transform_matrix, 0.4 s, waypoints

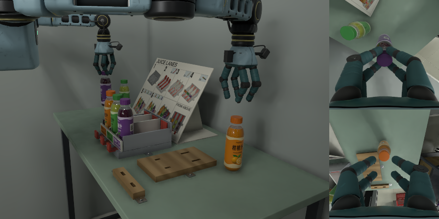R 600 -270 225, 0 0 -100, -9 -100 0, 30, tips 19 -23 131, 19 23 131, -19 23 131, -19 -23 131. L 450 415 208, 0 0 -100, -81 -58 0, 5, tips 19 11 130, 19 -10 130, -19 -13 131, -19 14 131. Base. Camera 37 -835 397, 48 83 -27, 87 -50 1
right matrix: 0.996 -0.086 -0.001 0.600 -0.086 -0.996 -0.004 -0.270 -0.001 0.004 -1.000 0.225; gripper: 0.030; thumb: 0.019 -0.023 0.131; index: 0.019 0.023 0.131; middle: -0.019 0.023 0.131; ring: -0.019 -0.023 0.131
left matrix: 0.584 -0.812 0.005 0.450 -0.812 -0.584 -0.002 0.415 0.004 -0.003 -1.000 0.208; gripper: 0.005; thumb: 0.019 0.011 0.130; index: 0.019 -0.010 0.130; middle: -0.019 -0.013 0.131; ring: -0.019 0.014 0.131
base: 0.000 0.000 0.000

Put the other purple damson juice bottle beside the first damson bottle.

right matrix: 0.996 -0.086 -0.002 0.600 -0.086 -0.996 -0.003 -0.271 -0.002 0.003 -1.000 0.224
left matrix: 0.604 -0.797 -0.007 0.446 -0.797 -0.604 -0.001 0.299 -0.004 0.006 -1.000 0.268; gripper: 0.000; thumb: 0.019 0.007 0.129; index: 0.019 -0.004 0.128; middle: -0.019 -0.004 0.128; ring: -0.019 0.005 0.128
